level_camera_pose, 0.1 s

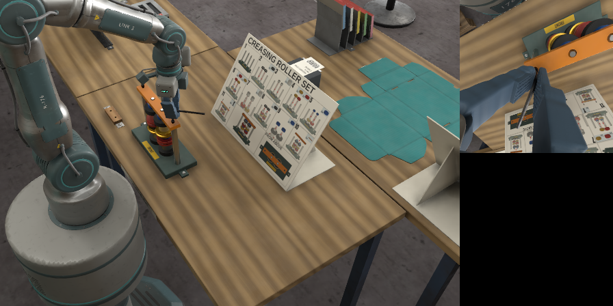R -157 894 1030, -1 100 0, 13 0 99, 4. Base. Camera 1111, 0 71 70, 100 0 0
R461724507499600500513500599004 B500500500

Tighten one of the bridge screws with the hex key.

R460724508499600499466500594000
